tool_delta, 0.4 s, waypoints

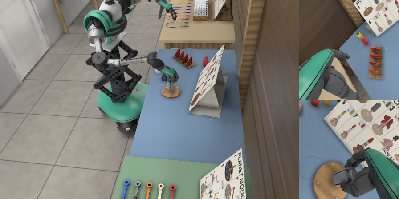R 28 1097 1390, 1 100 -2, 100 -1 1, 33, tips 15 22 124, 24 69 126, 6 71 125, -10 43 56, -22 42 51. L 40 874 1854, 0 100 0, -92 0 38, 96, tips 15 12 123, 23 -106 124, 6 -106 125, -10 -40 66, -21 -39 60. Base. Camera 1193, -7 67 74, 99 10 0

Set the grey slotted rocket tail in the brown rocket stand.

R501500508500500500503t500498500i500502500m500502500r500500500l500500500 L500500500t500500500i500500500m500500500r500500500l501500500
